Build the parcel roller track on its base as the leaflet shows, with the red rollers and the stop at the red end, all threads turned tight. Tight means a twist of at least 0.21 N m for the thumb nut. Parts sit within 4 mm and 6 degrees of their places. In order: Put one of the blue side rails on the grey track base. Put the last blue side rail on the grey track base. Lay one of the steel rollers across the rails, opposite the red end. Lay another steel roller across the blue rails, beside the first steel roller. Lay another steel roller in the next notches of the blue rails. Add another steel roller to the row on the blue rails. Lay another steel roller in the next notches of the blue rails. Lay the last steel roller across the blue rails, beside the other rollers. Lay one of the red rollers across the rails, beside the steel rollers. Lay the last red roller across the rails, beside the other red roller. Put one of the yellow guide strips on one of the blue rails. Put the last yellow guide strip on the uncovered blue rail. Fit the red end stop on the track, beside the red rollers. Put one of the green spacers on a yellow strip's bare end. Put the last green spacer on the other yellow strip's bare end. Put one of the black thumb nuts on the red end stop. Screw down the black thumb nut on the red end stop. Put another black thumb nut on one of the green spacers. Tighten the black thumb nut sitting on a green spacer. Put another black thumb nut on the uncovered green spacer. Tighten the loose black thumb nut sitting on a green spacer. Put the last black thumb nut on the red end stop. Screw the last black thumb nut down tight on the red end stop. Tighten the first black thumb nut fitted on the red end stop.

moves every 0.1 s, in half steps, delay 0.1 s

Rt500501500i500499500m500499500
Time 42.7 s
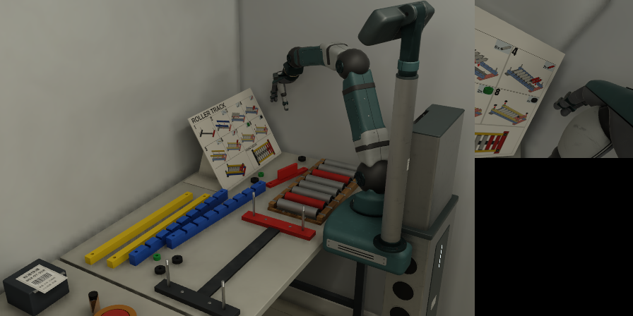C525 R544677769499600500465500594096t515488623i521606624m504606625e590612662

R497494492t500512501i500488501m500488500
R492486481500498500500t500511501i500487501
R483490457500494500500t500514501i500487501m500488500
R474504433500490500500t500513500i500488500m500488500
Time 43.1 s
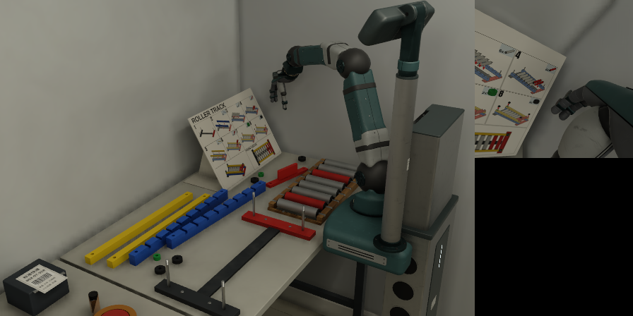C525 R543676766499600500464500593081t515498624i521594625m504596625e590611660

R466514418500486500500t500512500i500489500m500488500
R462518411500484500500t500512500i500490500m500488500
R462520407498484499500t500511500i500490500m500488500
R461522404498484499500t500504500i500498500m500499500
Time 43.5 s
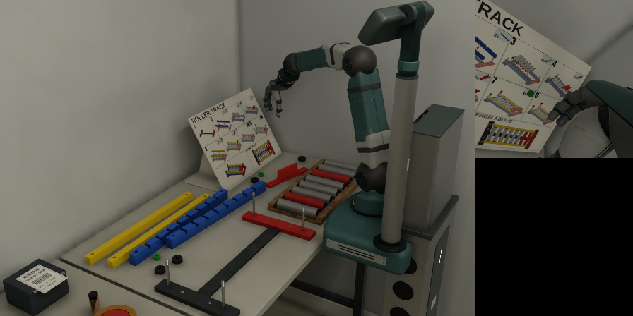C525 R536679748499600500454499589054t515512624i521581626m504582625e592606649

R459522403500482500500t501514498i500491499m500496499
R459522403500482500500t500503500i500497500m500496500
R458522403498482499500t500504499i500495499m500496499
R458524403498480499500t501512498i500489498m500492499
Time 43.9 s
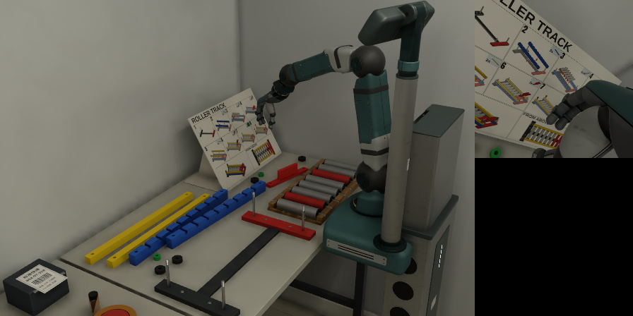C525 R528684728500600500443499582038t516522624i521574625m504576625e596604638

R458524403500478500500t500498500i500501500m500499500
R458522403500478500500
R458522403498478499500
R458522403498478499500
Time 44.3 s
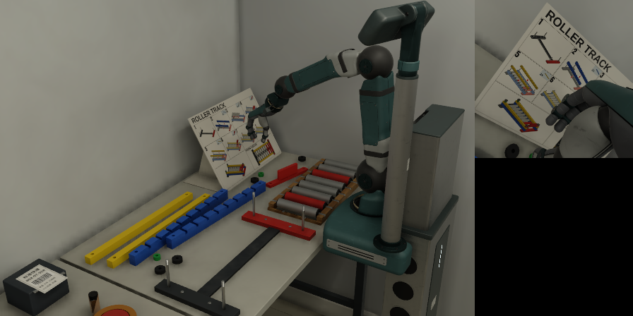C525 R519689707500600501430499571036t515522624i521573625m504574625e599602631

R457522400500476500500
R457524400500474500500
R458522403498476499500
R459520405497476501500
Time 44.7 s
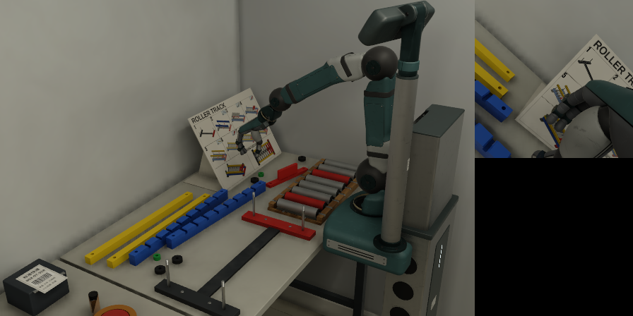C525 R511694686500600501418500557039t515520624i521574625m504574625e601602628

R464518417499478502500
R472514434499482502500
R480508457498490499500
R490504480498496499500
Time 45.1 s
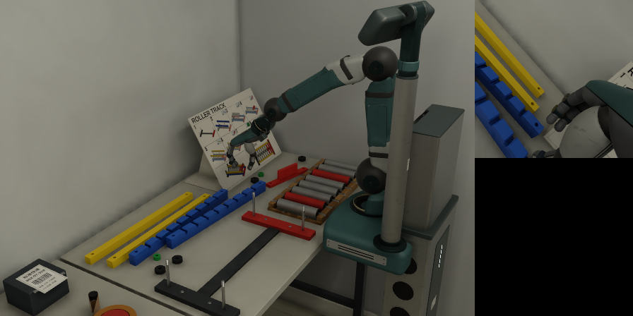C525 R504698671500600501410500544039t515520624i521574625m504574625e601602627

hold
hold
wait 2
B500500499
B498500494
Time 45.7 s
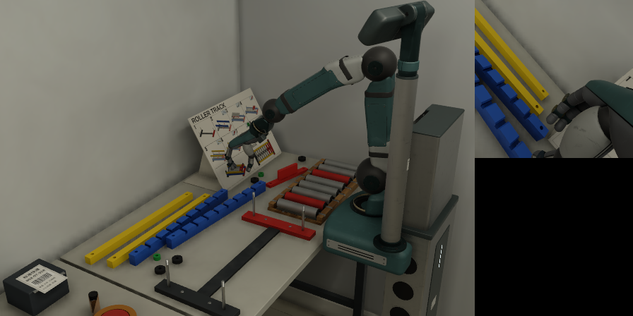C525 R504698670500600500410500543039t515520624i521574625m504574625e601602627

B494500485
B490500474
B486500464
R502500501 B483501455
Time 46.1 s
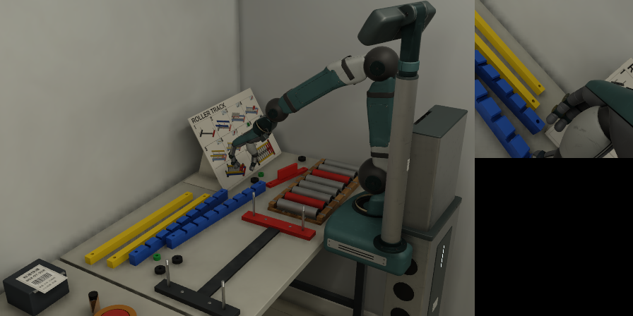C525 R508698673500600500412500547039t515520624i521574625m504574625e603602626

B480501447
B477501440
B475502434
R502500501 B473502428
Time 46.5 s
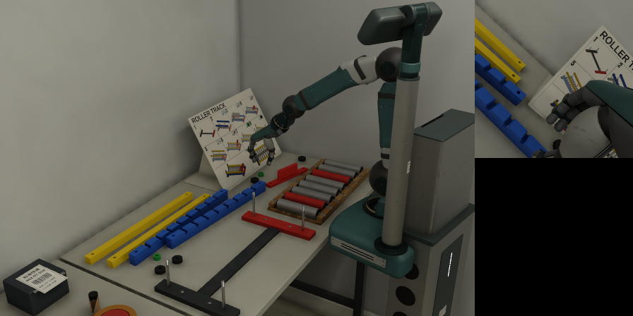C525 R525698684500600500420500560039t515520624i521574625m504574625e611602623

R501500503 B471502426
B470502424
B470502422
B470502422
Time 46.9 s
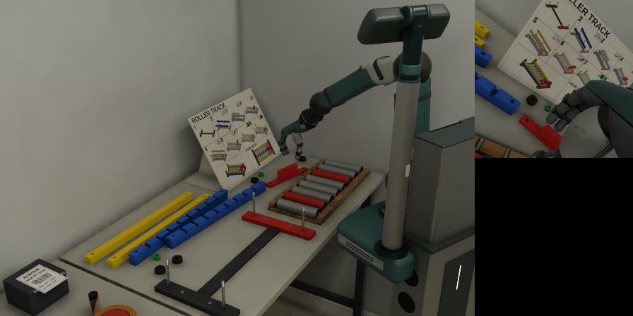C525 R552698695500600500436500577039t515520624i521574625m504574625e622602616

B470502423
B472502426
B474502430
B476502436
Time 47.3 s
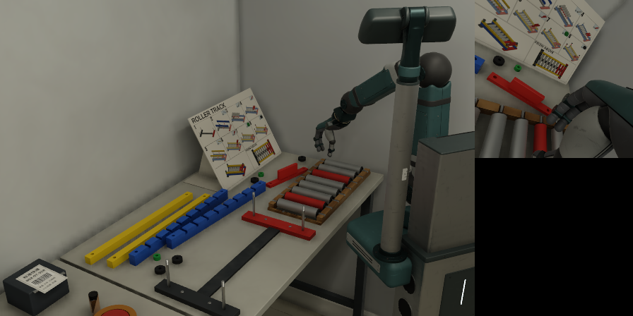C525 R582698699500600500456500590039t515520624i521574625m504574625e631602605

B477502443
B480501451
R500500500 B484501459
B488501467
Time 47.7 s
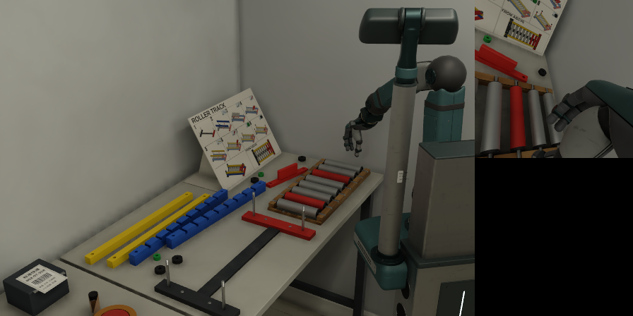C525 R605698697500600500473500596039t515520624i521574625m504574625e637602596

R500500500 B491501476
B495501487
R498500499
hold
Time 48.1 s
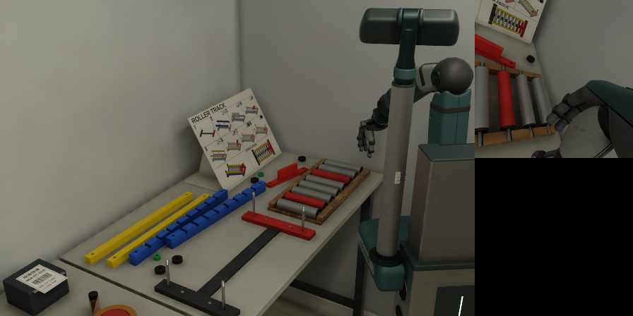C525 R614698695500600500480500598039t515520624i521574625m504574625e639602592

hold
hold
Ri500501500 B500500500
Rt500494502i500507502m500504501
Rt500483502i501516502m501513502
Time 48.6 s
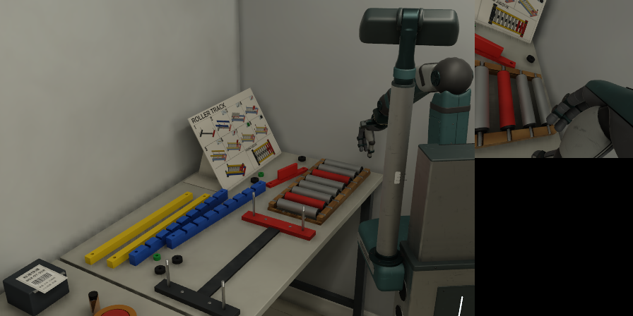C525 R614698695500600500480500598039t515520624i521574625m504574625e639602592

Rt500475500i502526499m502524501
Rt500474497i503524497m502527499
Ri502516497m501520498
Rt500491498
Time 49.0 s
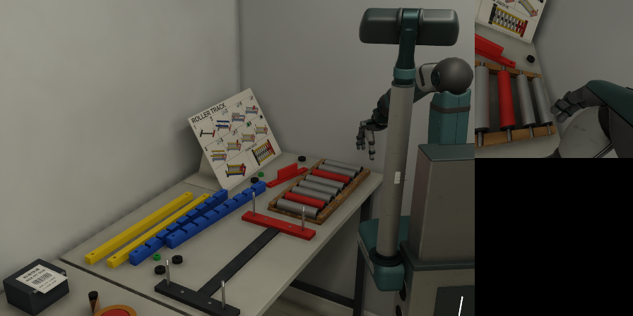C525 R614698695500600500480500598086t515497625i523599626m506596627e638602592

hold
hold
hold
R498498499t500502500i500499500m500498500
R486490496500498500500t500517501i500488501m500487500
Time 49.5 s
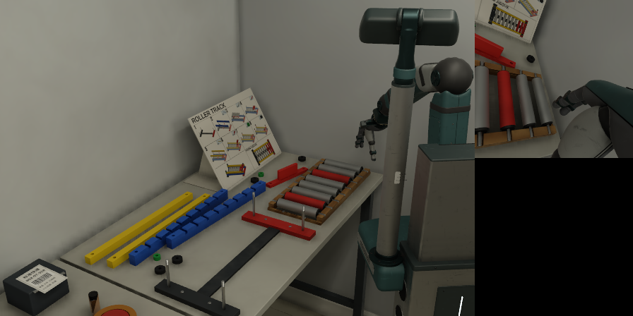C525 R614698695500600500480500598096t515488623i524606624m506606625e639602592

R469484490499494502500i500485501
R442490482499488502500t500515501i500486500m500488500
R418502477501482503500t500513500i500488500m500488500
R405510473500480504500t500514500i500487500m500488500
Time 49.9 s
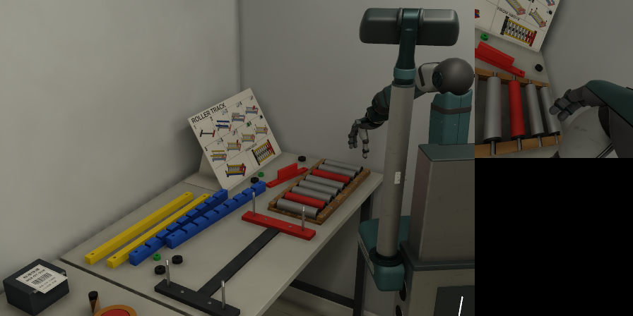C525 R605696693499600500473500596071t515505624i524590625m506592625e639602591

R400512468498480504500t500513500i500487500m500488500
R395514466497478505500t500511500i500488500m500488500
R392514467497478505500t500503500i500495500m500488500
R392516467497480505500t500501500i500495500m501495500
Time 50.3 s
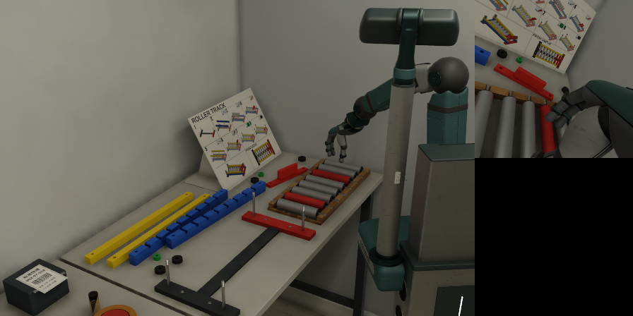C525 R584699686497600498458500591041t515520624i524575625m506577625e637602594

R390516466499480506500t500502500i500497500m501496500
R390516466497482505500t500499500i500499500m501500500
R391514464497482505500t500506499i500497499m500496499
R391514464497482505500t500502500i500499500m500499500
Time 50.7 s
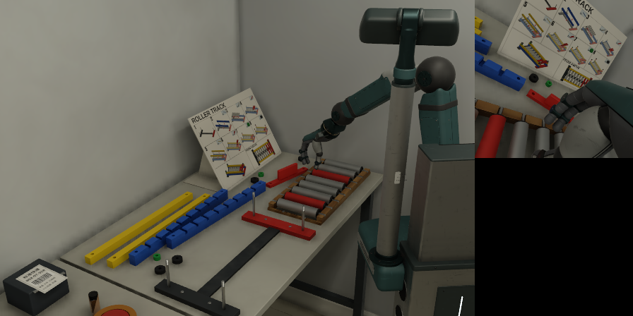C525 R561702680494600496446500584036t515520624i524572625m507572625e631603600

R391516464497484505500t500506499i500497499m499497499
R391516464497484505500t500499500i500502500m500501500
R393514465497486505500t500499500i500500501
R393514465496486505500i500501501m500501501
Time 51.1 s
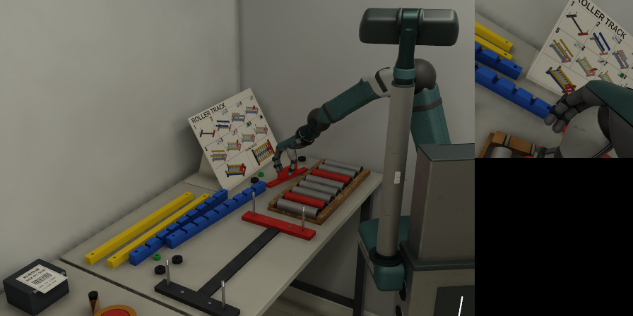C525 R538705673492599494436500577031t515524624i524571625m506570624e621606606

R393516465496488505500
R393516465497488505500
R395516466497488505500
R396516467496490503500
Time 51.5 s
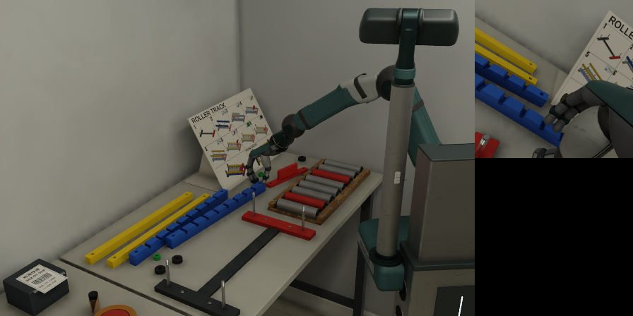C525 R515708667490599490429500570033t515523624i524571626m506571625e608611610

R398520467496492503500
R404522468497492505500
R413526470497494505500
R433530477498496504500
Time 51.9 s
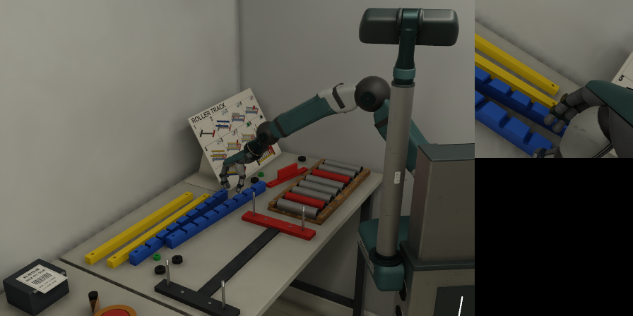C525 R494712660489599487424500565033t515523624i524571626m506571625e594619613

R456530486499498502500
R479518492
hold
hold
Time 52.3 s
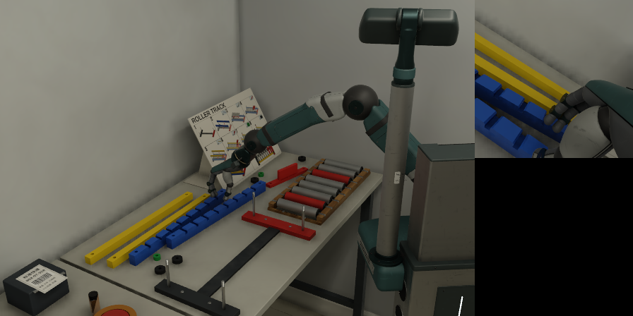C525 R486717658489598486423500564033t515523624i524571626m506571625e587626615

R500500500500500500500
hold
R500502500i500499500
R500518500t500504499i500497499m500497499
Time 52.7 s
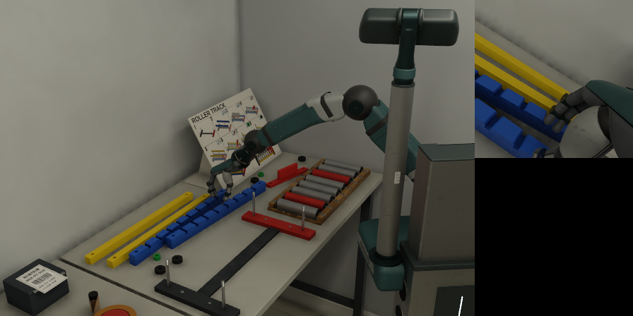C525 R486718658488598486423500564033t515523624i524571626m506571625e587626615

R502534501t500502501i500498500m500497500
R502540501t500506499i500497499m500497499
R500538500t501512498i499494499m500495499
R500534500t500502500i500499500m500499500
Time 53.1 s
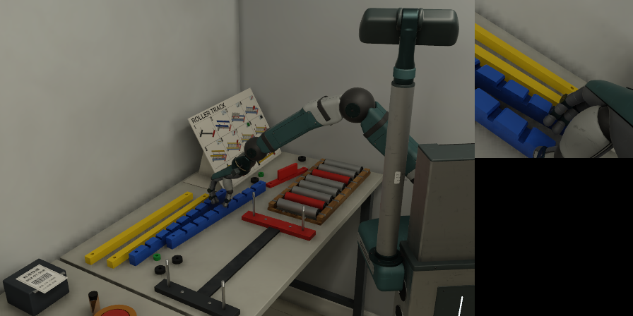C525 R486725658489598486423500564026t515527624i524568625m506568625e585628616

R500530500t500496501i500502501m500501501
R502532501t499493502
R499530502
R500514500t500499500m500501500
